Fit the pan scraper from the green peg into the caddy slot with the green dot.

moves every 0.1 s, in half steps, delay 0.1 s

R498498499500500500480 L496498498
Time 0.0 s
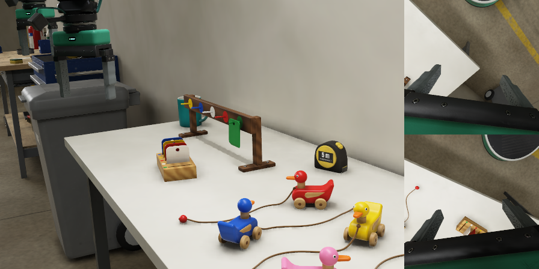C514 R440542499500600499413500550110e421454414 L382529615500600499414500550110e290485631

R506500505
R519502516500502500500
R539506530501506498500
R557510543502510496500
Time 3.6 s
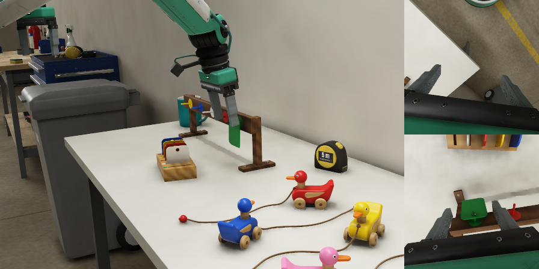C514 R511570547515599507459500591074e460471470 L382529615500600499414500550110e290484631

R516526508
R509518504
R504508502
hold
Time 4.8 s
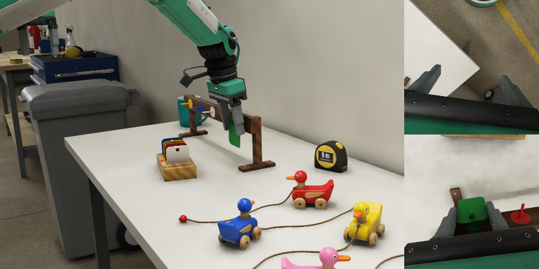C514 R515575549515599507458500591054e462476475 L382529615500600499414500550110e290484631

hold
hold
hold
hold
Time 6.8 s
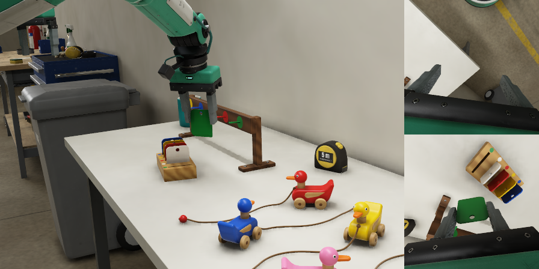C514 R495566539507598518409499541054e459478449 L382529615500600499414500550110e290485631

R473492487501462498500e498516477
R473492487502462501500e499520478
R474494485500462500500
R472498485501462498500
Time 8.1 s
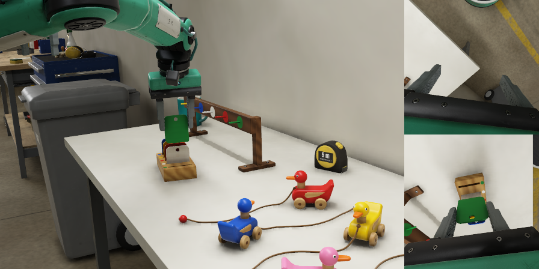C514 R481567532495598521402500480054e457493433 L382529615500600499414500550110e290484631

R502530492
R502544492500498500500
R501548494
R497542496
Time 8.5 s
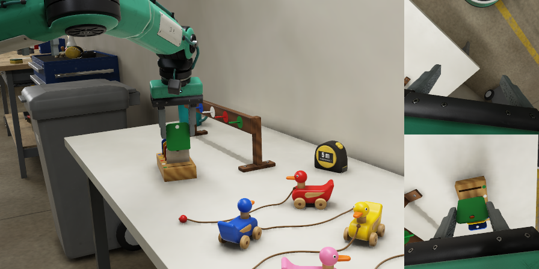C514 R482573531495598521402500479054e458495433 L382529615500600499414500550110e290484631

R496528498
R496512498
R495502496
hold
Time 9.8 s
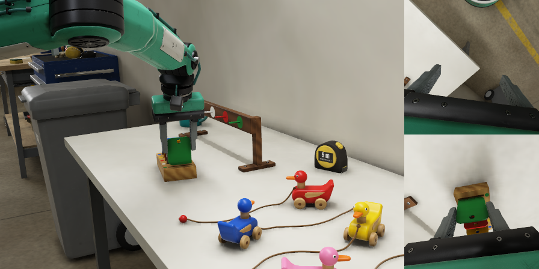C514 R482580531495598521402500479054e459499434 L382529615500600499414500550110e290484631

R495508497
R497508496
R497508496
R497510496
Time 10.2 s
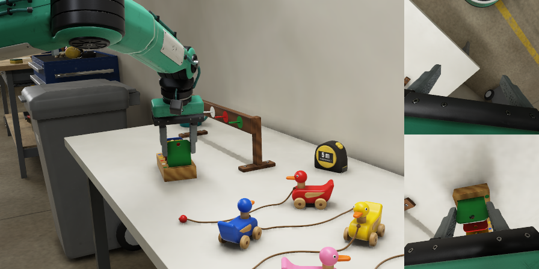C514 R482582531495598521402500479054e459499435 L382529615500600499414500550110e290484631

R497508496
R497508496
R496508498
R496508498
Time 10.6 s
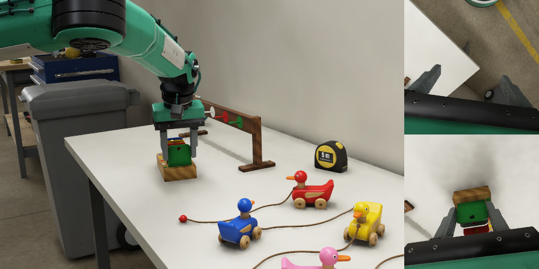C514 R482585531495598521402500479054e460500435 L382529615500600499414500550110e290484631

R497508496
R497506496
hold
R497496496
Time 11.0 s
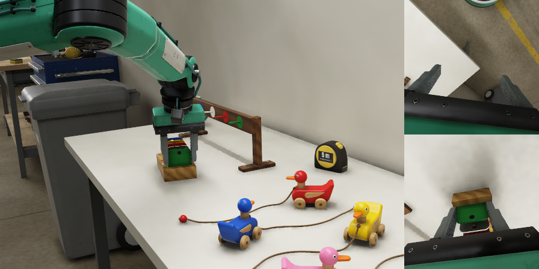C514 R482587531495598521402500479054e460500436 L382529615500600499414500550110e290484631

hold
hold
hold
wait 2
R496496498500500500526
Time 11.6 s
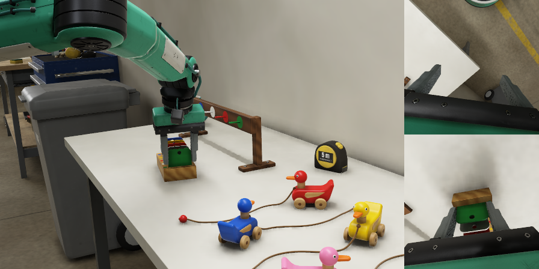C514 R482587531495598521402500479054e460500436 L382529615500600499414500550110e290484631

hold
hold
hold
R497494496
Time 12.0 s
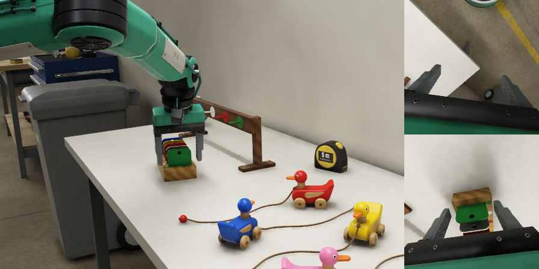C514 R482587531495598521402499479080e460500436 L382529615500600499414500550110e290484631

R497484496
R496470498
R496450498
R495432497
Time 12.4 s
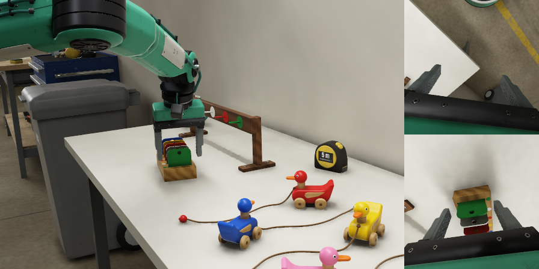C514 R482583531495598521402499479080e460500435 L382529615500600499414500550110e290484631

R495424496
R497424496
R497438496e494468499
R497458496e496476500
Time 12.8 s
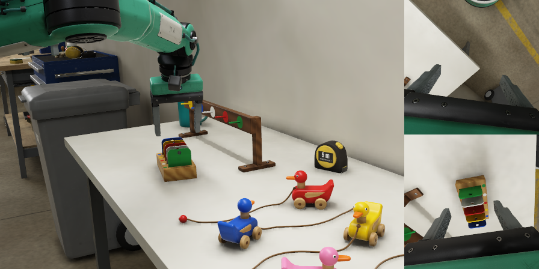C514 R482568531495598521402500479080e458497432 L382529615500600499414500550110e290484631

R497478496
hold
R496496498
hold
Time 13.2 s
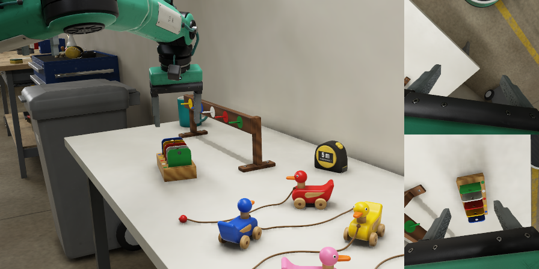C514 R482564531495598521402500479080e457494432 L382529615500600499414500550110e290485631

hold
hold
hold
hold
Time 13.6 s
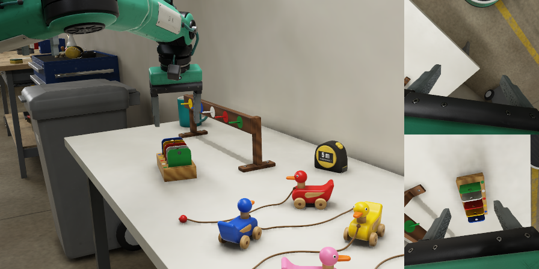C514 R482564531495598521402499479080e457494432 L382529615500600499414500550110e290485631

hold
hold
hold
hold
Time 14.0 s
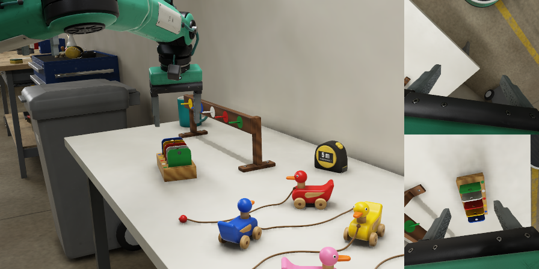C514 R482564531495598521402500479080e457494432 L382529615500600499414500550110e290485631

done
